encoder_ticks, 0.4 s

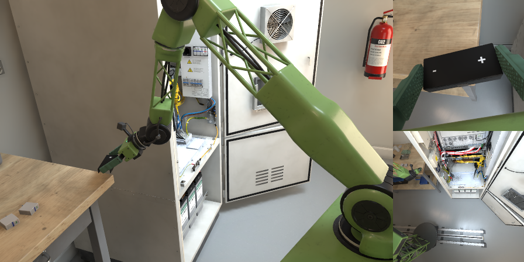R joints -7 45 119 141 44 11, 903 212 966, 65 52 -56, 62 -78 0, 99. Torso joints 700. Base. Camera -101 758 1603, 63 -64 -44, -73 -69 -5
1966,2565,3404,3655,2544,2176,99,700,0,0,2048

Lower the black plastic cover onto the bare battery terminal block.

2014,2540,3525,3664,2624,2103,89,700,0,0,2048
